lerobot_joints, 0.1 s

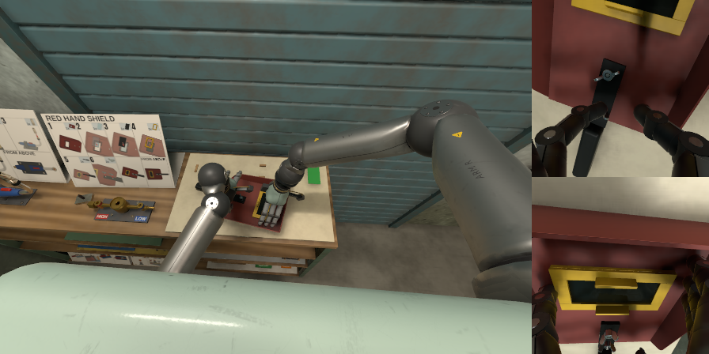R joints 82 11 -126 87 -37 0 -15, 464 23 34, -4 28 -96, -100 -1 4, 126, tips 0 -76 145, 23 74 146, 0 74 147, -23 75 147. L joints -2 7 -22 111 37 -95 -13, 463 159 67, 21 -5 -98, -98 -1 -21, 27, tips 0 23 145, 23 -102 129, 0 -22 147, -23 -102 129. Torso joints 908. Base. Head 4 57. Camera 123 5 770, 54 4 -84, 8 -100 0
{"right_j1.pos": 81.9, "right_j2.pos": 11.2, "right_j3.pos": -125.6, "right_j4.pos": 87.1, "right_j5.pos": -37.1, "right_j6.pos": 0.1, "right_j7.pos": -14.5, "right_grip.pos": 100, "right_thumb_x.pos": 0.0, "right_thumb_y.pos": -76.3, "right_thumb_z.pos": 144.7, "right_index_x.pos": 23.0, "right_index_y.pos": 74.4, "right_index_z.pos": 146.3, "right_middle_x.pos": 0.0, "right_middle_y.pos": 73.8, "right_middle_z.pos": 146.9, "right_ring_x.pos": -23.0, "right_ring_y.pos": 74.5, "right_ring_z.pos": 146.7, "left_j1.pos": -2.3, "left_j2.pos": 6.6, "left_j3.pos": -22.4, "left_j4.pos": 110.9, "left_j5.pos": 37.3, "left_j6.pos": -95.0, "left_j7.pos": -13.3, "left_grip.pos": 22, "left_thumb_x.pos": 0.0, "left_thumb_y.pos": 23.2, "left_thumb_z.pos": 144.7, "left_index_x.pos": 23.0, "left_index_y.pos": -102.4, "left_index_z.pos": 129.3, "left_middle_x.pos": 0.0, "left_middle_y.pos": -21.6, "left_middle_z.pos": 146.6, "left_ring_x.pos": -23.0, "left_ring_y.pos": -102.2, "left_ring_z.pos": 129.3, "t1.pos": 907.6, "forward.pos": 0.0, "left.pos": 0.0, "turn_left.pos": 0.0, "pan.pos": 4.3, "tilt.pos": 57.4}

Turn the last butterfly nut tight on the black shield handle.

{"right_j1.pos": 81.0, "right_j2.pos": 11.0, "right_j3.pos": -126.0, "right_j4.pos": 86.6, "right_j5.pos": -36.4, "right_j6.pos": -0.2, "right_j7.pos": -15.1, "right_grip.pos": 93, "right_thumb_x.pos": 0.0, "right_thumb_y.pos": -62.8, "right_thumb_z.pos": 149.6, "right_index_x.pos": 23.0, "right_index_y.pos": 57.2, "right_index_z.pos": 151.3, "right_middle_x.pos": 0.0, "right_middle_y.pos": 73.4, "right_middle_z.pos": 147.0, "right_ring_x.pos": -23.0, "right_ring_y.pos": 74.4, "right_ring_z.pos": 146.8, "left_j1.pos": -3.2, "left_j2.pos": 4.3, "left_j3.pos": -19.3, "left_j4.pos": 110.8, "left_j5.pos": 37.3, "left_j6.pos": -94.1, "left_j7.pos": -15.4, "left_grip.pos": 32, "left_thumb_x.pos": 0.0, "left_thumb_y.pos": 29.3, "left_thumb_z.pos": 144.7, "left_index_x.pos": 23.0, "left_index_y.pos": -102.0, "left_index_z.pos": 129.8, "left_middle_x.pos": 0.0, "left_middle_y.pos": -28.1, "left_middle_z.pos": 146.6, "left_ring_x.pos": -23.0, "left_ring_y.pos": -102.2, "left_ring_z.pos": 129.2, "t1.pos": 906.9, "forward.pos": 0.0, "left.pos": 0.1, "turn_left.pos": 0.0, "pan.pos": 4.2, "tilt.pos": 57.3}
